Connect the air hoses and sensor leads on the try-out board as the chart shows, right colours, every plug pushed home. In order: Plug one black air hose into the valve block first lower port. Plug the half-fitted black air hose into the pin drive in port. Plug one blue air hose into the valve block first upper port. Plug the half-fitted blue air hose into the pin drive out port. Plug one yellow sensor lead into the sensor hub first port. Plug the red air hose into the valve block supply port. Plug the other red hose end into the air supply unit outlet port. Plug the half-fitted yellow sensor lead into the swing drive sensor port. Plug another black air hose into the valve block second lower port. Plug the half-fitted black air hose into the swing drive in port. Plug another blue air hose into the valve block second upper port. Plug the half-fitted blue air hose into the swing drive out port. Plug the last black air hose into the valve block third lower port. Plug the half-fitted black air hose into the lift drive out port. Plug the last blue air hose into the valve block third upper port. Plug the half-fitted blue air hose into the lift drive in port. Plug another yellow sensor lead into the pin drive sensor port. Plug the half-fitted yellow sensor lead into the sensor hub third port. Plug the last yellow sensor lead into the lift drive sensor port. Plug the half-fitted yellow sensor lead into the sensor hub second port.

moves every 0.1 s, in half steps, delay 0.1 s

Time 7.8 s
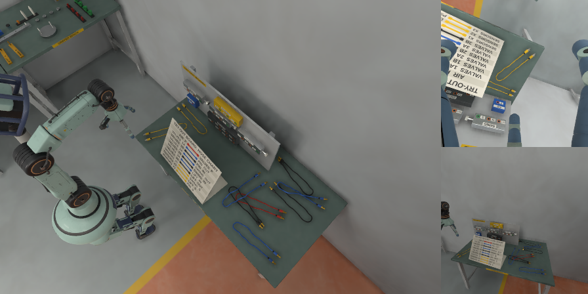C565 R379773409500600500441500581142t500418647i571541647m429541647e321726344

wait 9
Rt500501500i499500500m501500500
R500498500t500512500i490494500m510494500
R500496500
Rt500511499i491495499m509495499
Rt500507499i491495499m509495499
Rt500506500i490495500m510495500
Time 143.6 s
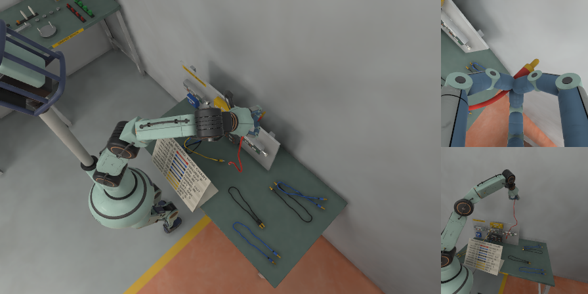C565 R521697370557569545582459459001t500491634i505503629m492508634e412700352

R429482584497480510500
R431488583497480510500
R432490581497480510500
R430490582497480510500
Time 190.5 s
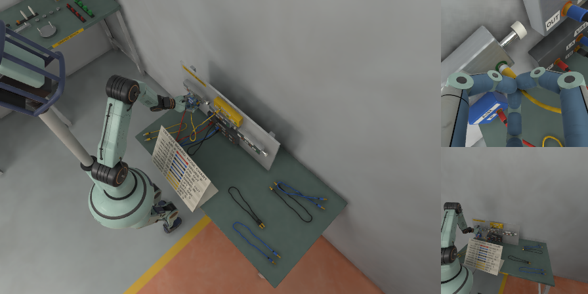C565 R455831474578554532481570431002t500495629i509505633m491506633e395719417

R513500514
hold
hold
R505500504
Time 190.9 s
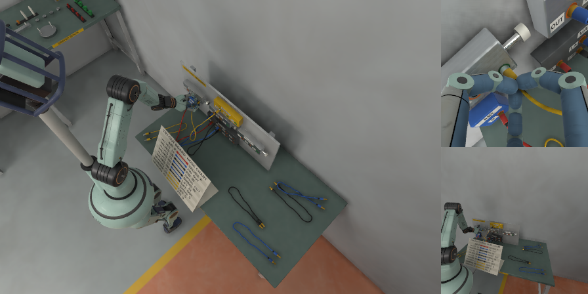C565 R456831475578554532481570431002t500495629i509506633m491507632e396719417

R500500500
R499500498
R499500498i487493491m511493492
R499500498t500499500i492496493m507496494
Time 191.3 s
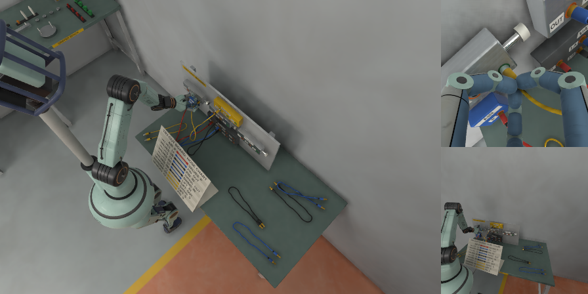C565 R455831475578553533481570431002t500495629i509505633m491506633e395719417

Rt500492502i501501497m499501498
R498500499498500499500t500487503i507505499m493504499
Rt500488503i508507500m492506500
R500500500
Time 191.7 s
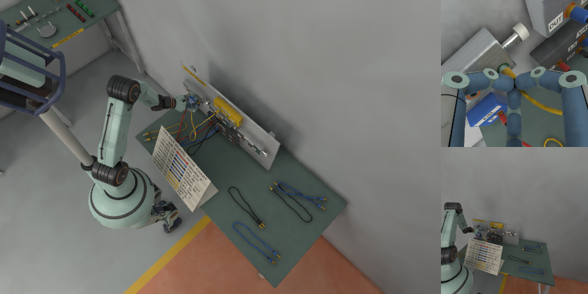C565 R455831475578553532481570431012t500485632i512506631m488507631e395719417

Ri503502501m497502501
hold
R498498499
R494494498
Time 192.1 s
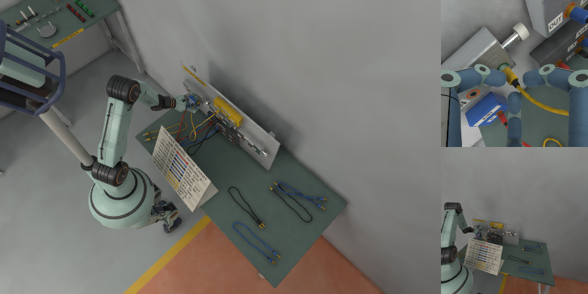C565 R455831475578553532481570431023t500480633i517510633m483510632e395719417

R490490499
R484482500
R480476499
R476472496
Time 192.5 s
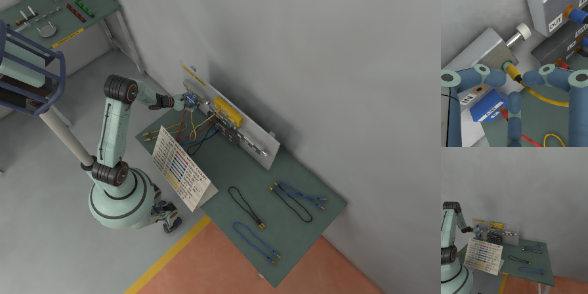C565 R451827474578553532481570431023t500480633i517510633m483510632e393716415

R474474497
R482484497
hold
hold
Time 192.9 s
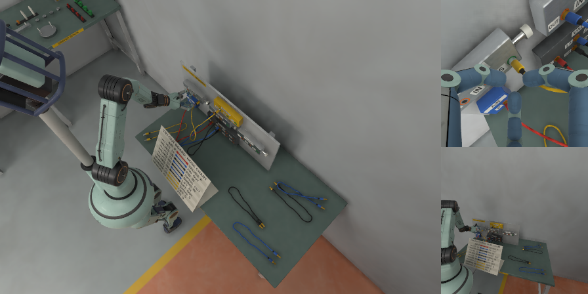C565 R448824474578553532481570431023t500480633i517510633m483510632e390713412

hold
hold
R496492491511512505500
R496482478522524510500
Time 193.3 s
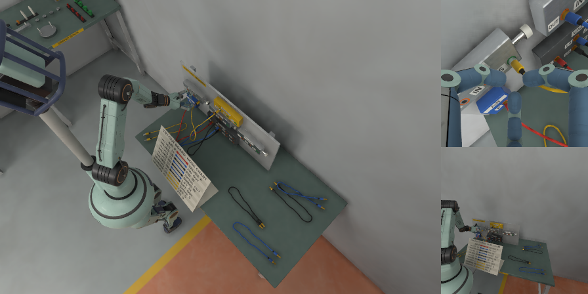C565 R448823472579554530475573436023t500480633i517510633m483510632e390713412

R496476463531534515500
R497474451534544518500
R500474440537552516500
R506476433537556515500
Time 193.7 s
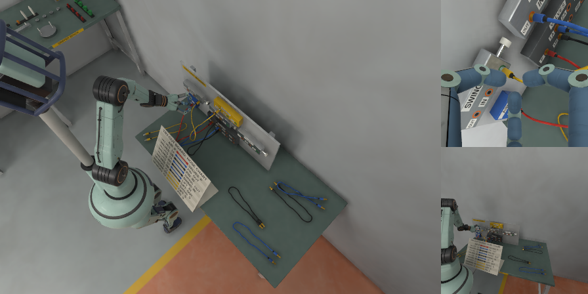C565 R448818463580556520452581465023t500480633i517510633m483510632e388707406

R508478425538558513500
R509476422537560508500
R510474420534560503500
R511476416533560501500
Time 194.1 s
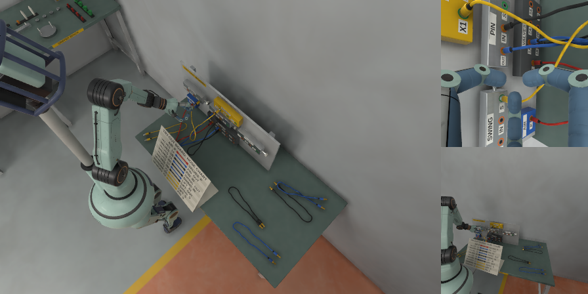C565 R449812446581558501442580512023t500480633i517510633m483510632e387702398

R514480413532560498500
R516484411528560495500
R523494411524560494500
R526504412520558495500
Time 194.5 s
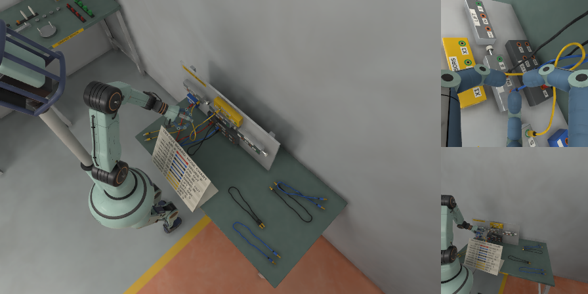C565 R454809423577559476461573556023t500480633i517510633m483510632e388700393

R533516412512556495500
R540528414503548497500
R547542420487534503500
R548550430472518511500
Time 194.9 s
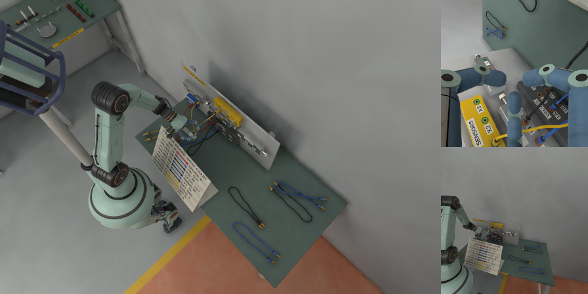C565 R461815407568558455480574564023t500480633i517510633m483510632e396704395

R546554446462502518500
R540554459458490524500
R533548472462486525500
R527540478469486521500
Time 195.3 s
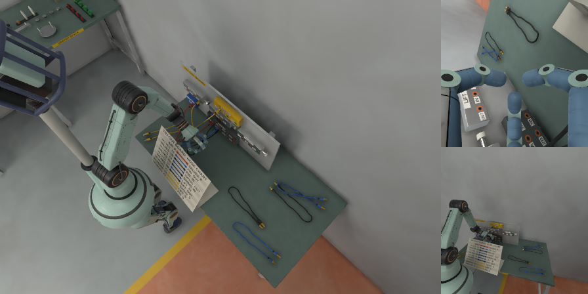C565 R470826396560553441465585540023t500480633i517510633m483510632e409714403

R521530485477490514500
R513520491485494510500
R507510496
hold
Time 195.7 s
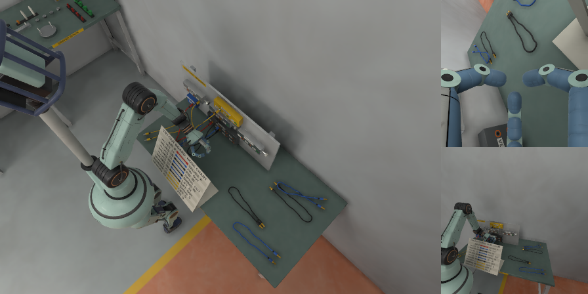C565 R473831394559551437456586528023t500480633i517510633m483510632e413719405

R500500500500500500500
hold
hold
B500498500
B500494500
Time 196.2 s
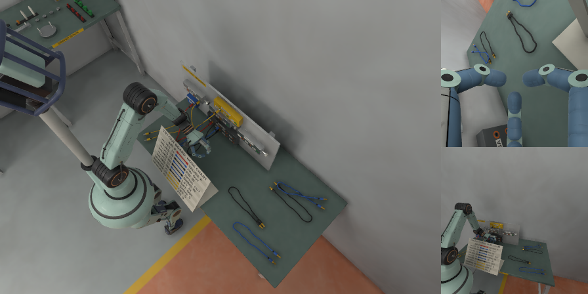C565 R473831394559551437456586528023t500480633i517510633m483510632e414719405

B501489500
B501484500
B501480500
B501476500
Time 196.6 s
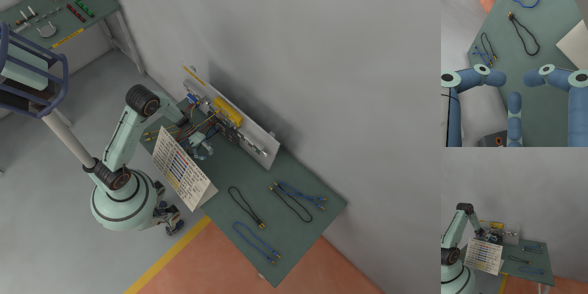C565 R479831388559551437456586528023t500480633i517510633m483510632e418719401

B501473500
B501470500
B501467500
B501465500
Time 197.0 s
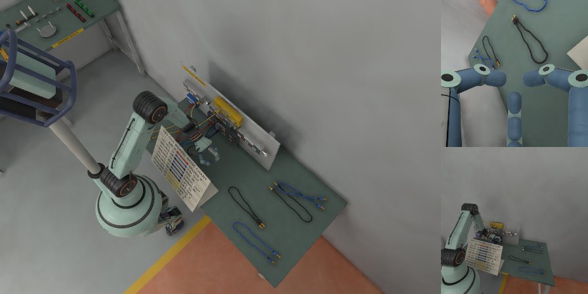C565 R489831379559551437456586528023t500480633i517510633m483510632e428719392

B502463500
B502463500
B501463501
B501463501
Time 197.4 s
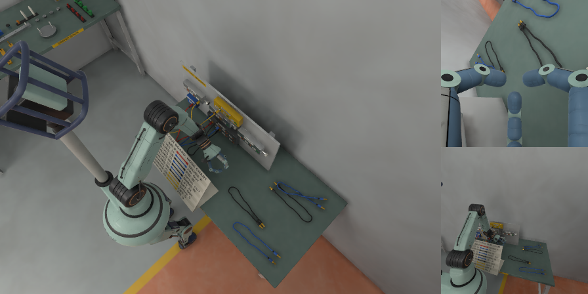C565 R499831369559551437456585528023t500480633i517510633m483510632e439719381

B502464500
B502465500
B501467500
B501469500
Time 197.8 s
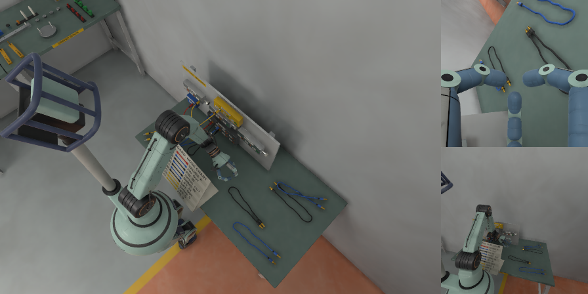C565 R512831358559551437456585528023t500480633i517510633m483510632e450719370

B501472500
B501476500
B501480500
B501484500
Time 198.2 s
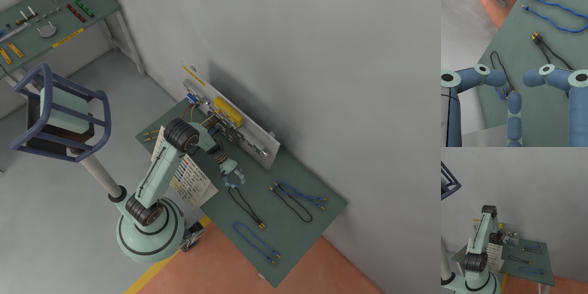C565 R518831351559551437456585528023t500480633i517510633m483510632e458719363

B500488500
B500492500
hold
B501497500
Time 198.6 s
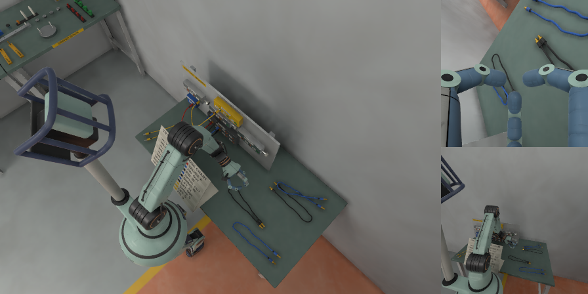C565 R521831349559551437456585528023t500480633i517510633m483510632e461719360

B501494500
B502489500
B503484500
B504480500
